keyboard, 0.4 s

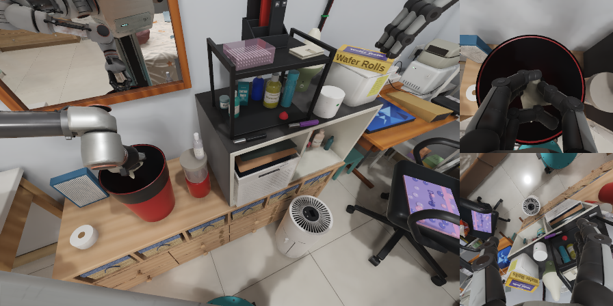R 340 109 335, 0 100 0, -99 0 12, 126, tips 0 -75 145, 23 74 147, 0 74 147, -23 74 147. L -338 500 409, -23 81 54, 92 0 39, 11, tips 0 10 144, 23 -1 142, 0 -19 148, -23 22 97. Base. Head 7 48. Camera 827, 0 74 67, 100 0 0

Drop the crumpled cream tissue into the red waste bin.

L> a4 f3 w1 x11
